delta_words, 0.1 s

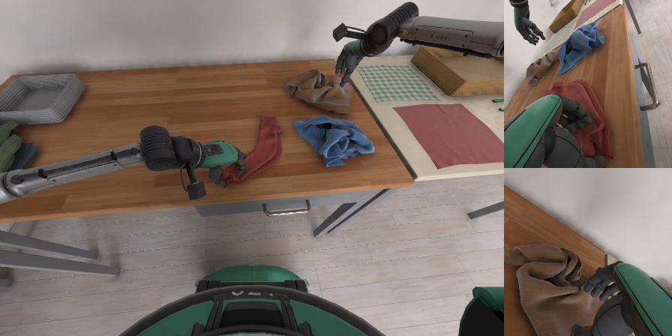R 298 348 593, 1 100 8, 7 -9 99, 50, tips 15 15 125, 21 79 125, 4 79 125, -13 80 122, -28 82 110. L -61 442 265, 6 100 6, -82 8 -56, 48, tips 15 -15 125, 21 -78 126, 4 -78 125, -13 -79 122, -28 -81 110. Base. Head 0 49. Camera 1267, 0 84 55, 100 0 0

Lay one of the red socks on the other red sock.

R right 0 open 1t500500500i500500500m500500500r500500500l500500500 L down 2 close 1t500500500i500500500m500500500r500500500l500500500 B500500500 E499499
